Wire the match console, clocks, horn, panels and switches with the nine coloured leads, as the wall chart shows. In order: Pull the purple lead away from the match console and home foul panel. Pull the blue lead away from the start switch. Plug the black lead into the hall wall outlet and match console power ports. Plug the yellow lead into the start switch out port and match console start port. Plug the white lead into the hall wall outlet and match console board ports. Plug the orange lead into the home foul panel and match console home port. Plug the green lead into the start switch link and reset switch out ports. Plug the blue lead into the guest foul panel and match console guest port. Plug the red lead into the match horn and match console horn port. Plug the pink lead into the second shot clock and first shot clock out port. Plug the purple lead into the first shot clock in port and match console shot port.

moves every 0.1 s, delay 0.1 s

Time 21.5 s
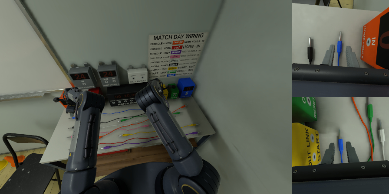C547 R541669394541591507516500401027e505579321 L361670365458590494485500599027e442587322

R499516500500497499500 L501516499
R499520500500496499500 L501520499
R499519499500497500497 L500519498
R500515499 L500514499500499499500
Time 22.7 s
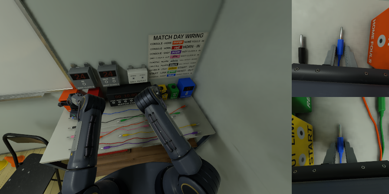C547 R540682394542591509521500402021e503585324 L361682365458591494485500599021e440594324

hold
R500500499500499500479 L501499499500500500480
hold
hold
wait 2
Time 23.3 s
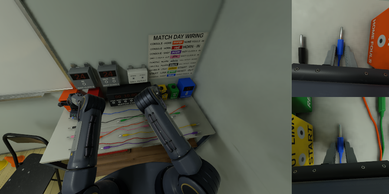C547 R540682394542590509522500402019e503585324 L361682365459591493485500599020e440594324

hold
hold
hold
R501493498 L500492498
R501485497 L500483497
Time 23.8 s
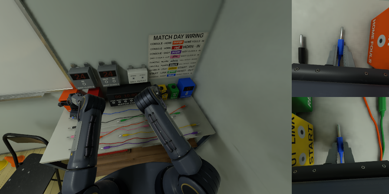C547 R540682394542590509522500402014e503585324 L361682365458591493485500599014e440594324

R501473496501501500500 L501470495
R502467493 L502463492500499500500
R501467487 L501464485e508478492
R500474479 L500473476500499500500
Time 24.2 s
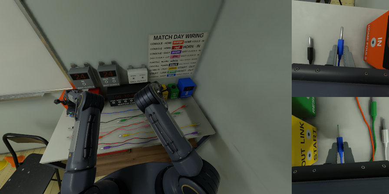C547 R540671392542590510521501402014e503578320 L361670363459591494484500599014e442586321

R499483470 L500485464
R498490462499501500500 L499494454500499500500
R498495455e488483472 L499498449
R498498452 L500499448499499500500
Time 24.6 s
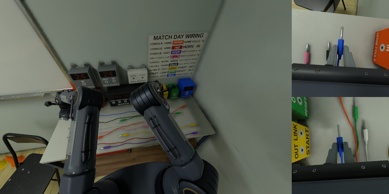C547 R539664380541591509521500402014e501568310 L361663349459591493483500599014e445575316

R498500452 L500499448
R498500452500501500500 L500499448500499500500
R498500450 L499499446500498500500
R498500450 L500499446
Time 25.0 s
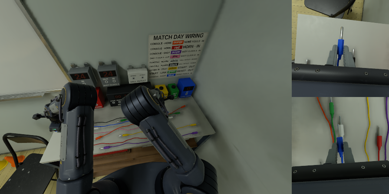C547 R538663360542591509520500402014e496560296 L360663327459591493482500598014e444564309

R499502456 L500500449
R499506461 L500502451
R500513470 L500508461500499500500
R500519479500501500500 L501516472
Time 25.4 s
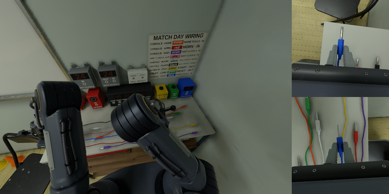C547 R537665340542591509520500402014e494556283 L359664304459591492481500598014e438555300

R500524489 L501525486
R500527496 L501530495
R501525499 L501528499
R501519499500500500500 L501521499
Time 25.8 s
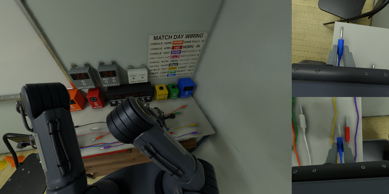C547 R536675335542590508519500402014e491560286 L359674297459591492480500598014e430558301

R501512499 L501512499
R501506499 L501506499
R501502499
hold
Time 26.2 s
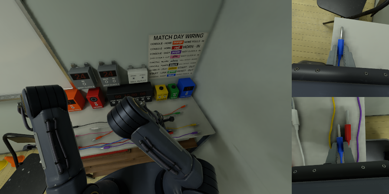C547 R537681334542590508519500402014e489564290 L359681297459591492480500598014e425561303

L501499500
hold
R501501499500500500513 L501499499500500500513
hold
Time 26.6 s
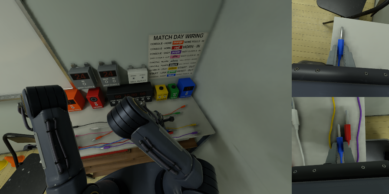C547 R537681334542590508519500402014e489564290 L359681297459591492480500598014e425561303

hold
hold
hold
hold
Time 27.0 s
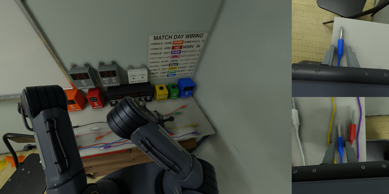C547 R536681334542590508519500402026e489564290 L359681297459591492480500598027e425561303

R501501499
R499497499 L503495500
R498491498 L505489500
R496481500 L506479502
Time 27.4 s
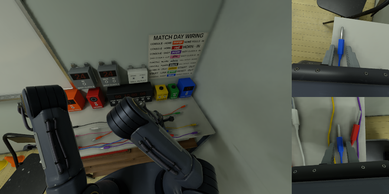C547 R536680334542590508519500402027e489564289 L360681297459591492480500598027e426561303

R494472502 L506471505
R492468509500499501500 L506468512
R490469517 L505469520
R485478528 L506477531
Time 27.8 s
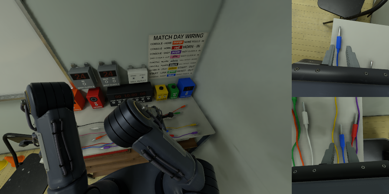C547 R533670336542591508520500402027e491558282 L362670300460591492480500598027e436556301

R479487536 L508486540
R476492540500499500500 L509492546500499501500e527520521
R475494540 L509494547
R475494540 L510494547
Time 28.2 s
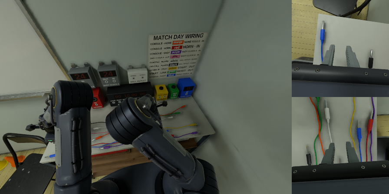C547 R524663351542591508520500402027e490560286 L365662316459591491479500598027e448560306

R475495540501499500500 L510494547
R476498538 L510497544
R480502533 L509502538
R487511522 L506511525500500500500
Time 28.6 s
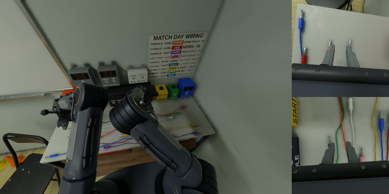C547 R513661369542590509521500402027e488568295 L369661337459591491479500598027e454568312

R493519512500499501500 L503519514
R498519504 L501518504
R500513500 L501513500
R501506499
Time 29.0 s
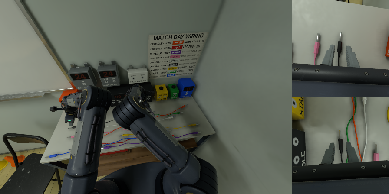C547 R509668375541591509522500402027e488575302 L371668345459591491479500598027e454575316

L501501499
hold
hold
R500505499500500500495 L501504499500500500495
R500511498 L501510499
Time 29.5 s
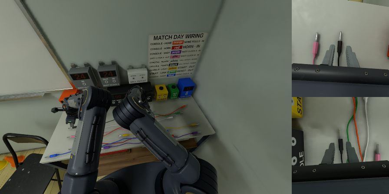C547 R509669376541591509522500402027e487576302 L371669345459591491479500598027e454576317

R499517498 L501517499
R499519499 L501519499
R499518500 L500518499
R500515499 L501515499
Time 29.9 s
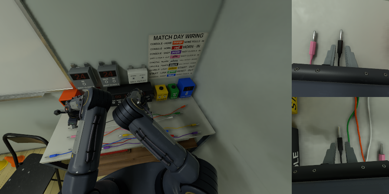C547 R509676375541591509522500402022e486580304 L371676345459591491479500598022e453580319

R501511499 L501510499
R501507499 L501506499
R501503499 L501503499
hold
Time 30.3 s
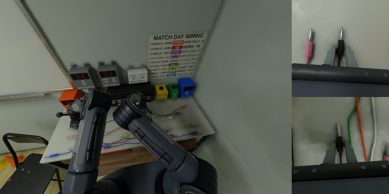C547 R508682375541591509522500402022e485583305 L371681344459591491479500598022e452583320

hold
R501500499500501500479 L501500500500500500478
hold
hold
hold
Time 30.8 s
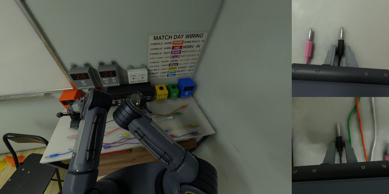C547 R508682375541591509521500402022e485583306 L371682345459591491479500598021e452583320

hold
hold
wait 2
R500498499500497500500 L502500499
R498495499500495500500 L503498499
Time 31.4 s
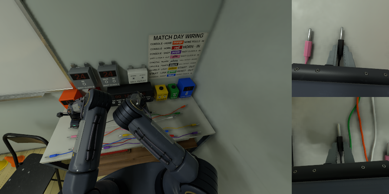C547 R508682375541591509522500402014e485583306 L371682345459591491479500598013e452583320

R497491500501492500500 L505492500500503500500
R497488500501490500500 L505482500501506500500
R497486499501488500500 L504468501502510500500
R496484499501486500500 L504457503502515501500e504465479
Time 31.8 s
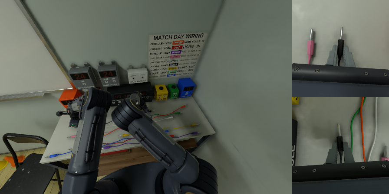C547 R507678375540590515534501406014e485580303 L372677345459591495485499599013e453579318

R496484500501486500500 L505451502502517501500e503461474
R497484500500486501500 L505449502502518500500e500460470
R501484501500485501500 L509456503502518500500e497463469
R505485502501485500500 L515465504502518500500e498468469
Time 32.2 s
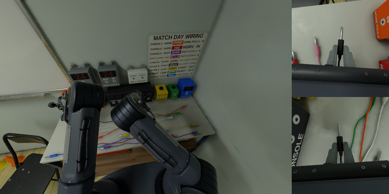C547 R505671376535591524554502416014e487573299 L374656347459591509511496599014e454562307

R506485502501486500500 L529476506503518500500e505474471
R505485501501486501500 L542487508502518499500e511481474
R503485501500486501500 L550493510502518499500e513485477
R502484501500485500500 L555495510502519499500
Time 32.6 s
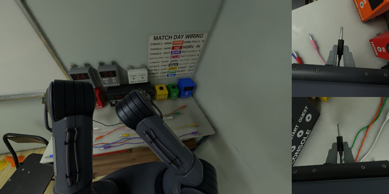C547 R507665377528590532571503430014e493564297 L388648350464590522538492592014e455550294

R501484501501485500500 L556497510502518499500
R499485500501486501500 L556497510502518498500
R499485500500486501500 L557497510502518498500
R499485500500486501500 L556497510502518498500
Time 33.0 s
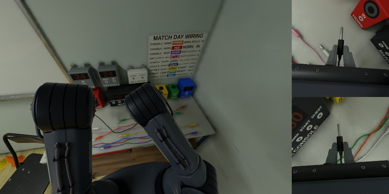C547 R506658378519590538585504447014e500556295 L413646355474590534562489577014e460544284

R499484500500486501500 L557497510502518498500
R499483500500486500500 L557496509502518498500
R499482502501485501500 L559497509501518498500
R498481503501485501500 L557497509501518498500
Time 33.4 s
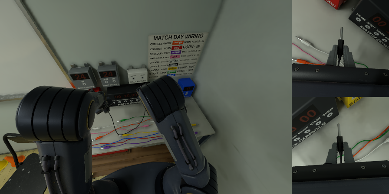C547 R506651378510590542595505468014e510549294 L438645359487590542581485557013e463542277

R496476507500486501500 L556497509501518498500
R494471511500486501500 L557496509501519497500
R493468515500486500500 L556498508501518497500
R492464518500486500500 L554500510501517497500
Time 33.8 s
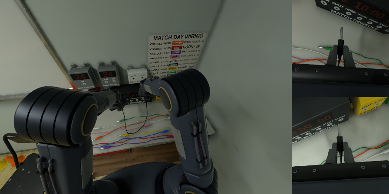C547 R504640382499590543599506489014e522544294 L463644363502589545593482532013e464541276

R492466518500487501500 L546507515501513498500
R492470518500488501500 L537515520501509498500
R493476519500490501500 L526525525500505499500
R494482519500492501500 L518532529e515528536
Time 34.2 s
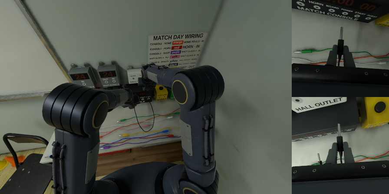C547 R500626391490590542599507509014e531544297 L482649371512589545597479515013e466545283

R495491518500495500500 L510533526e512528532
R496496516 L505530521e506525528
R496499512501499500500 L500528516e502522525
R498501508 L498525512e499520521
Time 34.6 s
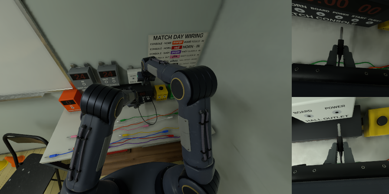C547 R498623399487590541599507515014e531547303 L486663381512589544597479515013e471557297

R499501503 L498518507e498515514
L498511504e499510509
L499504502e499505505
Le500502503
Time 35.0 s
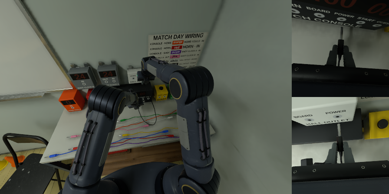C547 R498623401487590541599507516014e531548305 L486671385512589544597479515014e471563303

hold
hold
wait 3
R499498499 L499499498
hold
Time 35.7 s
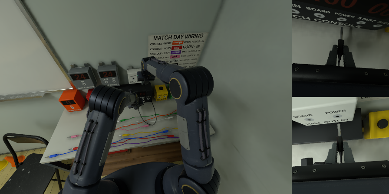C547 R498624401487590541599507516014e531548305 L486671385512589544597479515014e471563304

hold
hold
R499500500 L499499502
R499500503499500500500 L498499504
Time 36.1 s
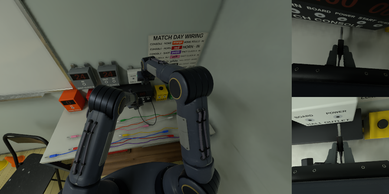C547 R498623401487590541599507516014e531548305 L485671385512589544597479515014e471563304

R499500506 L498499505500501500500
R498500508 L498499507
R498501509500499500500 L498499509
R498500510 L497499510
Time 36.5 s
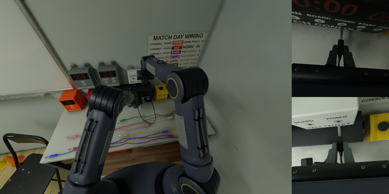C547 R497624404487591540598507516014e530551308 L485671388513589544597479514014e470565305

R498499512 L497499512
R497499516 L497499515
R497500516 L497499516
R497500516 L497499516
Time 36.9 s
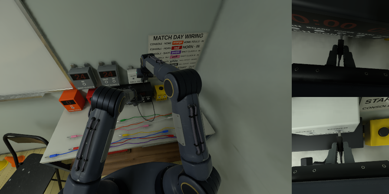C547 R496624410487591540598507516014e529554313 L484671394513589544597479514014e470568308

R497501518 L497499517
R497501519 L496499519
R498501513 L497499515
hold
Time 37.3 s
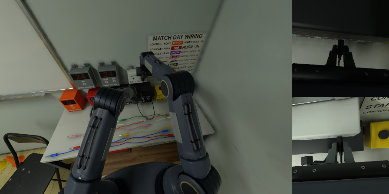C546 R496624414487592538598507516014e527560319 L483671399513590542597480514014e469571312

hold
R499500504 L499499504
R500500498 L500499499
R501500496 L500499497
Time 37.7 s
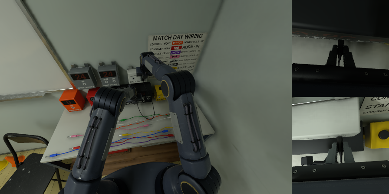C546 R496624413487591539598507516014e527559317 L483671397513589543597480514014e469571311

hold
hold
hold
hold
